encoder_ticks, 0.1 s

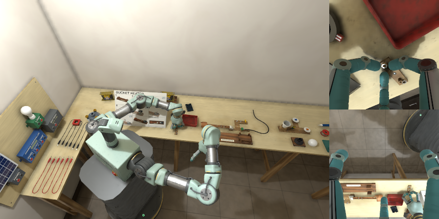R joints 154 76 -124 112 -123 145 69, 330 -439 256, 0 0 -100, 0 100 0, 142, tips 0 -82 147, 71 41 147, -71 41 147. L joints 91 -6 -100 62 -115 98 -29, 536 -96 12, 0 0 -100, 39 -92 0, 17, tips 0 18 131, 14 -8 131, -14 -8 130. Torso joints 263. Base. Camera -201 -574 1300, 50 40 -77, 61 -79 -2
3799,2913,642,3325,643,3697,2830,142,0,-82,147,71,41,147,-71,41,147,3080,1981,915,2758,738,3165,1719,17,0,18,131,14,-8,131,-14,-8,130,263,0,0,2048

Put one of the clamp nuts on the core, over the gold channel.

3800,2913,642,3326,643,3697,2830,142,0,-82,147,71,41,147,-71,41,147,3074,1986,918,2763,736,3155,1724,18,0,19,133,17,-10,133,-16,-10,132,263,0,0,2048
